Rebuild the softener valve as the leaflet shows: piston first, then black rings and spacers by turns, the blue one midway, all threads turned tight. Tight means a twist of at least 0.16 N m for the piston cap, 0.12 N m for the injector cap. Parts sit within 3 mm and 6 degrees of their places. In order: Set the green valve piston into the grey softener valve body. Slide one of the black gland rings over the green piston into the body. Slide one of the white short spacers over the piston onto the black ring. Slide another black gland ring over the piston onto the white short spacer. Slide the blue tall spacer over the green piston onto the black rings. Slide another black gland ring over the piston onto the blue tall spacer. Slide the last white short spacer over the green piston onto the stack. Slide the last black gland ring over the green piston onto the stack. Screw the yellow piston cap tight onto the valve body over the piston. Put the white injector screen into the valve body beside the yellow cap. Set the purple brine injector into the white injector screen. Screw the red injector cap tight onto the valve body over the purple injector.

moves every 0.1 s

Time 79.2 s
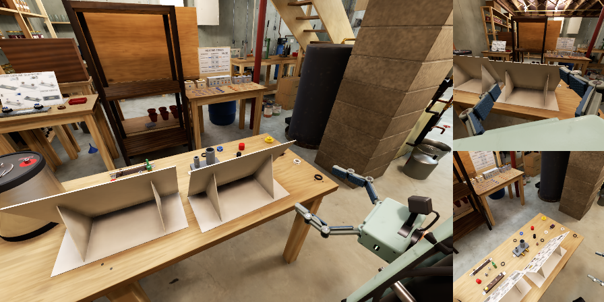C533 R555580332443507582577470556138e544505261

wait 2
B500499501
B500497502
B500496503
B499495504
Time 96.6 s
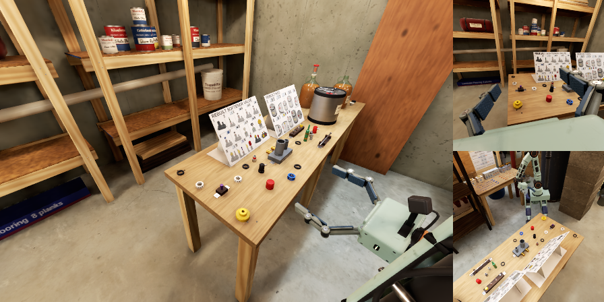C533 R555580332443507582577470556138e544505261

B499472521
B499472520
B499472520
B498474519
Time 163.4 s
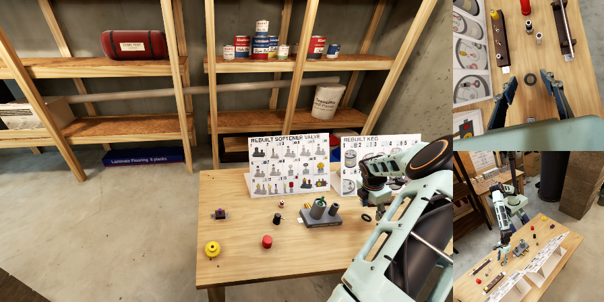C533 R654658375543590508518500402061e590546305

hold
hold
R500508500500500500492
R500517500500500500489
R500520500
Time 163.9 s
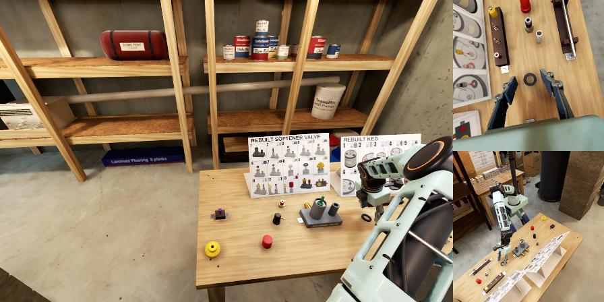C533 R654661375543590508518500402061e591547306

R500517500
R501513500
R500509500
R499505500
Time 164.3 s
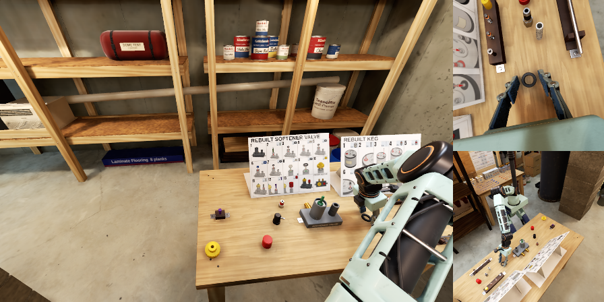C533 R655667375543590508518500402050e591550308

hold
hold
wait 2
R499500500500500500494
R499498500500500500490
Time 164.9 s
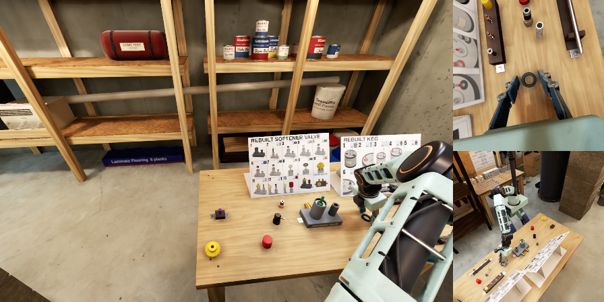C533 R655667375544590508518500402049e591550308

R500498500500500500460
R501498500500500500460
hold
hold
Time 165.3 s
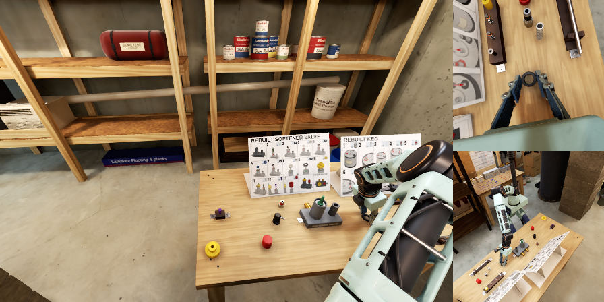C533 R654667375544590508518500402036e591550308

hold
R496490500
R490479500500499500500
R476471499500497501500
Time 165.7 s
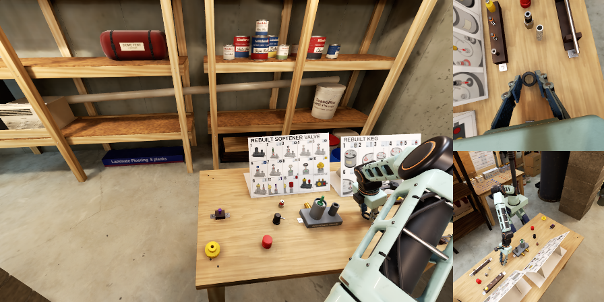C533 R653662375544589508518500402036e589546307

R463468498500495501500e483468485
R458466498499495500500
R457466499499495500500
R456467499499495501500
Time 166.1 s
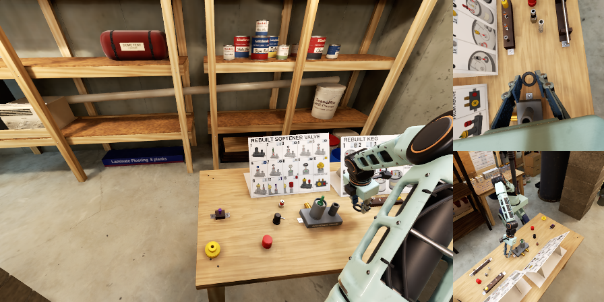C533 R635647375543589512526501403036e580532301

R457467498499495501500
R456466499499494501500
R456466499499494500500
R456467499500495500500
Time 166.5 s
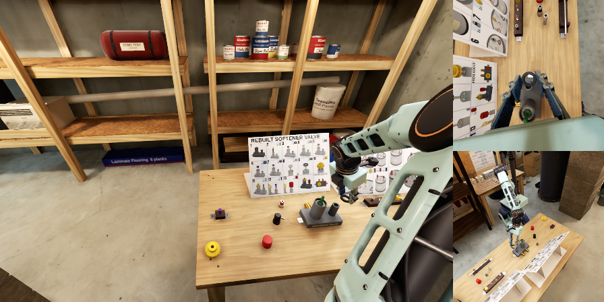C533 R616633374542589515534500406036e568520293

R456470499500495501500
R457485499499494501500
R460503499499495501500e488494496
R473519500500497500500e498501506
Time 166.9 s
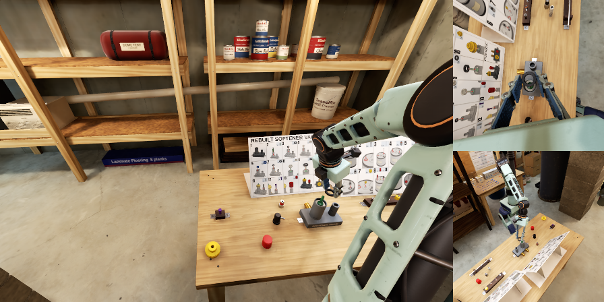C533 R598626374540590519541500409036e558514288

R488529500
R497526500
R499517500500500501500
R500507500
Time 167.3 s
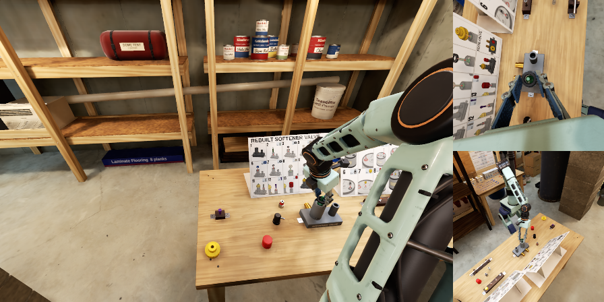C533 R594636373540590519542500409036e560517293

hold
hold
hold
R500503499
R500505499500500500514
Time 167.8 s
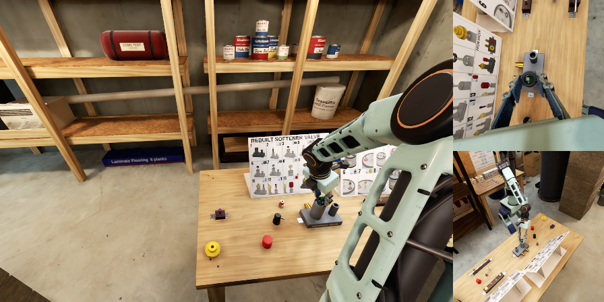C533 R595637373540590519542500409036e560517293

R500504500
hold
hold
hold
hold
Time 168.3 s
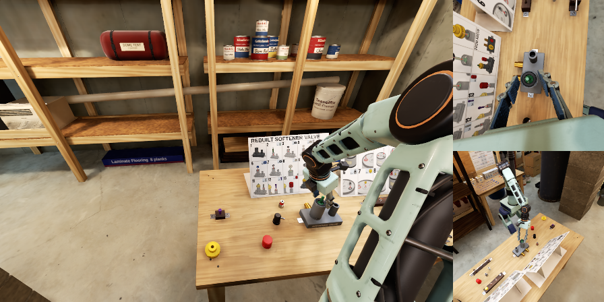C533 R595638373540590519542500409050e561517294

R500489500
R497479499499499500500
R485477495498496501500
R472483492496493502505
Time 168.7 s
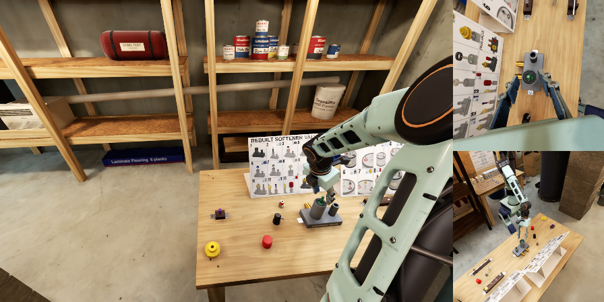C533 R592631372539590519545500411050e558514290

R461493488494490502500
R454502486493489502505
R450506484492488503500
R449507485492487504503
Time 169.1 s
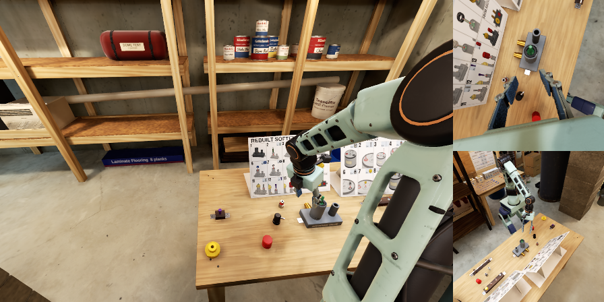C533 R572630366533593516559493420057e551511286

R452508485493487504500
R450510485494487504503
R450511485494487504500e498501502
R451512486494487505503
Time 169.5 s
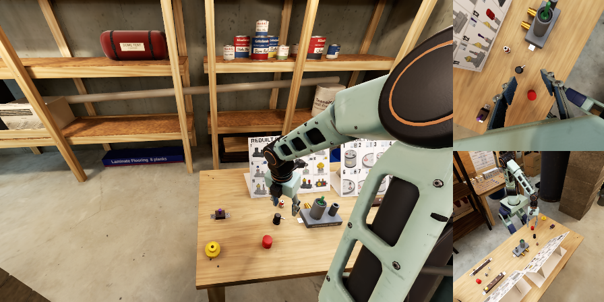C533 R550634360525596513574489434063e548510285

R452512486494487505500
R450512486494487505503
R450512486494487505500
R451512486494487505503
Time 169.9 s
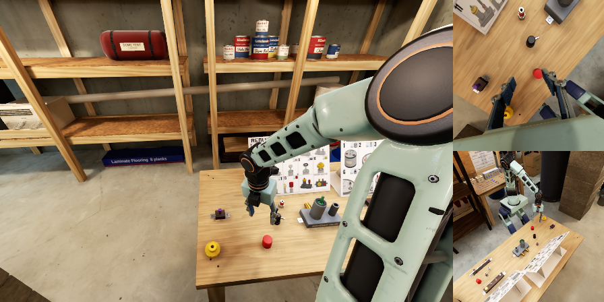C533 R528639354517598509587490451069e547512290

R453513486495487505500
R453514485496487505503
R452516484496487505500
R452516485496487506503
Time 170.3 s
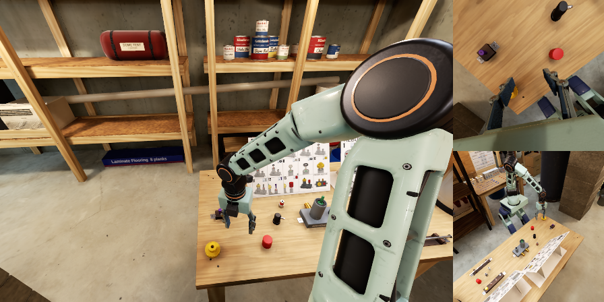C533 R507646347509599504595493470075e545515298

R453516485497487506500
R457515486497487505500
R465512488497490504500
R476508493498493503500
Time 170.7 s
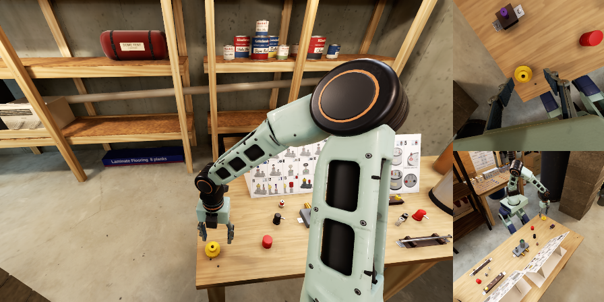C533 R489652341502600501599498488078e542520309

R487504495
hold
R500500500500500501500
hold
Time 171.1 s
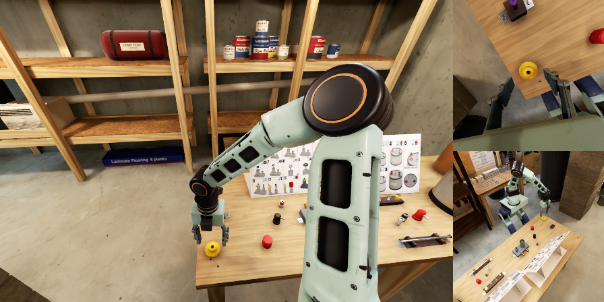C533 R485653340501600500600499492078e541522311

R500502500500500501494
R501510499
R501520499500500500494
R500526499e494513518
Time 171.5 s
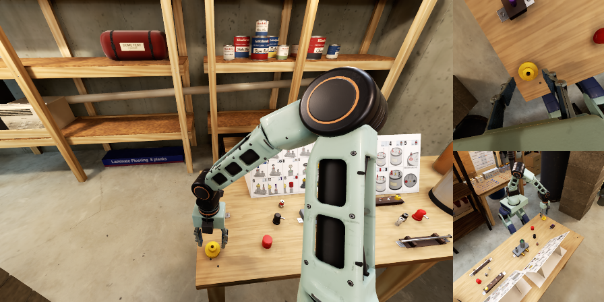C533 R486658340500600500600500492070e540524313

R500527499
R500521500
R500512500
R500505500
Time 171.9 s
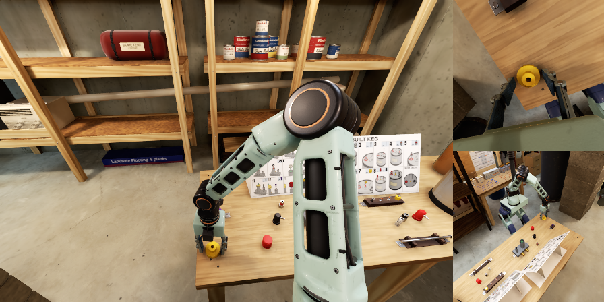C533 R486667339500600500600500492070e537529319

hold
R500500500
R500500500500500500460
R500500500500500500460
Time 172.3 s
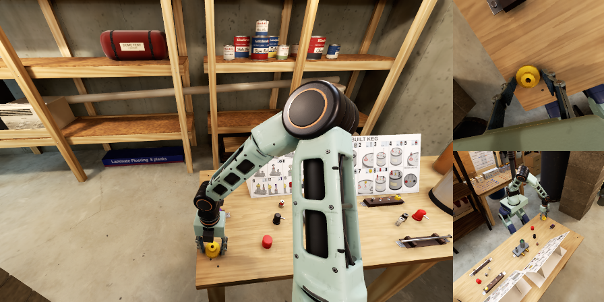C533 R486667339500600500600500492063e537529320

R500500500500500500460
R500500500500500500460
R500500500500500500490
R500500500500500500490
R500500500500500500490
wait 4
R504491502
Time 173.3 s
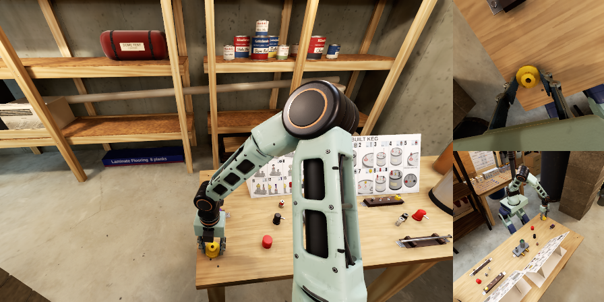C533 R486667339500600500600500492055e537529320

R510482504500501500500
R525478508500502500500
R538479513500502500500
R544478515500503500500
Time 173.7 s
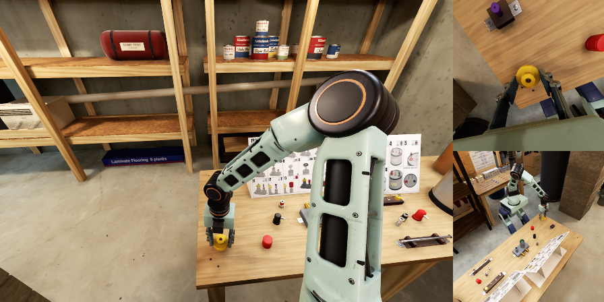C533 R496658343500600500599500489055e546523311

R544478515500503500500
R545479515500503499500
R547479515499503499500
R546481514499503500500
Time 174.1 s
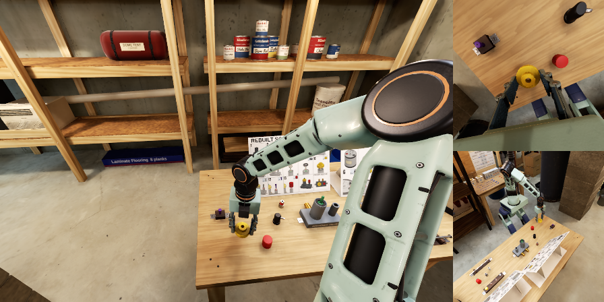C533 R516649350500600500599500485055e558519300

R546482513500502500500
R547482513500502499500
R548482512500503499500
R548483512500503499500e517501484
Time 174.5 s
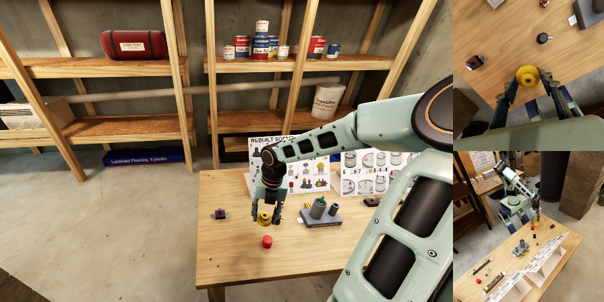C533 R537641355499600500598501481055e566518291

R548483512500503499500
R548484513500503499500
R548485514500503499500
R548486514500503500500
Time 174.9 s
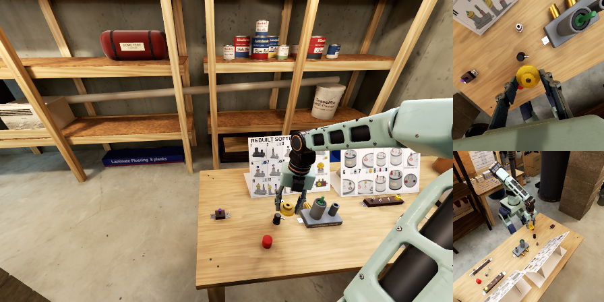C533 R558633361500600500597500477055e573520286

R548487514500503500500
R548488514500503499500
R545489513500502499500
R537491511500502499500
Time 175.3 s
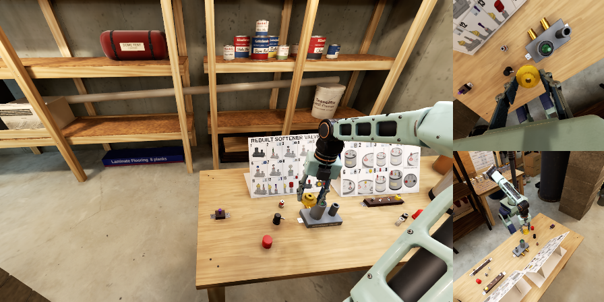C533 R579628367499600500596501473055e581525285

R525494507
R512497504
hold
R500500500
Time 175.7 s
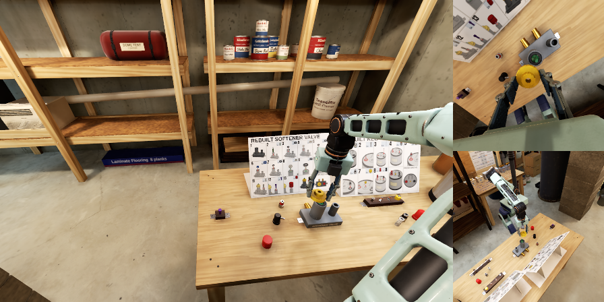C533 R586626369500600500596500472055e582526286

hold
R502500501
R510500505
R518502509
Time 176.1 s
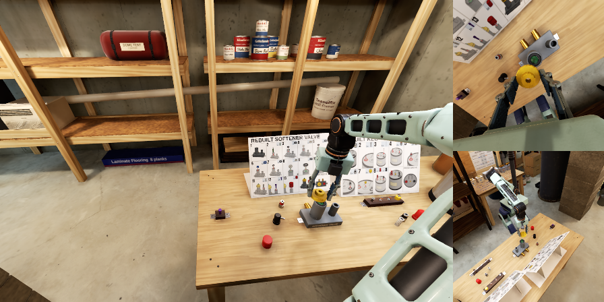C533 R588626370500600500596500472055e583527287

R521510510
R518517509
R510523506
R503525502
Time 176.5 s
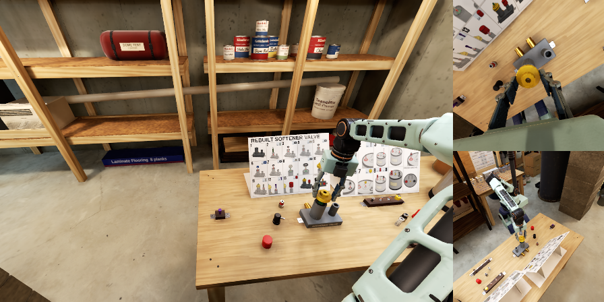C533 R595633373500600499596500472055e588533291

R500519500
R499512500
R500507500
R500507500
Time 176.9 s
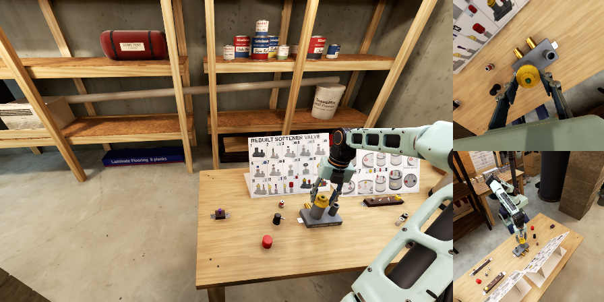C533 R595639373500600500596500472055e589535293

hold
hold
R500503500500508500500e501501499
R500502500500518500500
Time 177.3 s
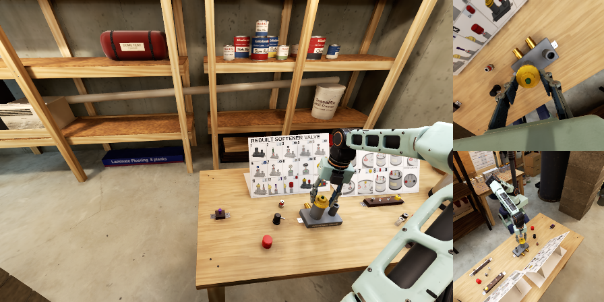C533 R595640373500600500594500467055e589535293

R500502500500533500500
R500502500500547500500
R500502501500554500500
R500502500500555500500
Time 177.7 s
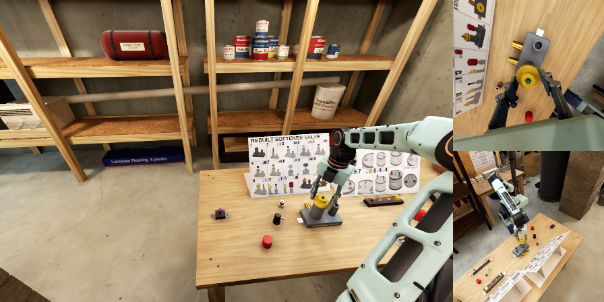C533 R595640374500600500557500418055e584532295

R501502500500555500500
R501502500500554500500
R501501500500554500500e488494506
R501501500500555500500
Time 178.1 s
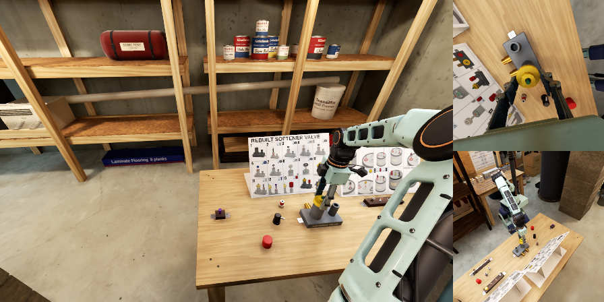C533 R595640374500600500478500402055e578529298

R502501499500555500500
R502501499500554499500
R502501499500555499500
R502501498500555500500
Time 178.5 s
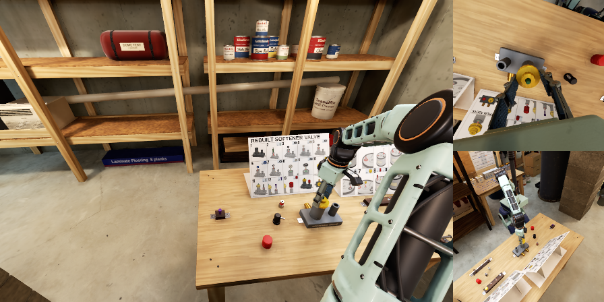C533 R595640375500600501413500450055e572527301

R502501498499554500500
R501500498499552500500
R501500498499539500500e493499504
R501500498499525500500
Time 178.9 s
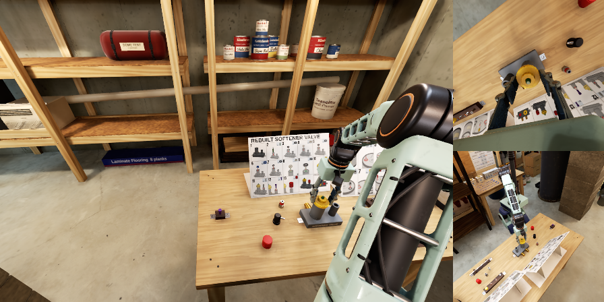C533 R596640375500600501402500520055e567525304

R500500498499512500500
R500500498499504500500
hold
hold
